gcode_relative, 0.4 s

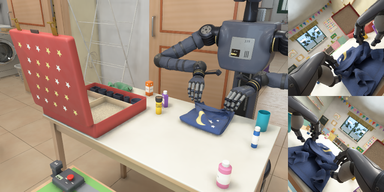R 460 -69 62, 47 19 -86, 80 33 51, 28, tips 15 25 124, 21 68 125, 4 68 125, -12 69 121, -27 70 109. L 463 91 62, 49 -16 -86, -81 27 -51, 27, tips 15 -26 124, 21 -68 125, 4 -68 125, -13 -69 122, -27 -70 109. Base. Camera 1471 399 533, -72 -58 -38, -63 78 0

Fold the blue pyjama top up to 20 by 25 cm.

T1 G91 G1 X14.5 Y6.1 Z31.1 A-5.0 B11.3 C1.6 S27.6
T2 G91 G1 X14.0 Y-4.0 Z31.8 A3.8 B11.8 C-1.7 S27.4
